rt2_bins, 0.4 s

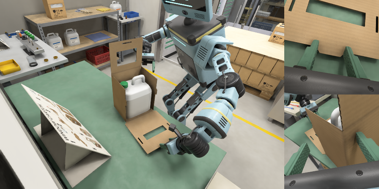R 482 170 1010, 31 90 -31, 95 -32 1, 90. L 502 569 829, 16 -63 -76, -97 -25 0, 49. Base. Camera 796 964 1503, -28 -73 -63, -94 32 4

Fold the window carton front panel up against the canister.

0 128 128 128 128 128 128 46 131 115 184 110 124 127 165 128 128 128
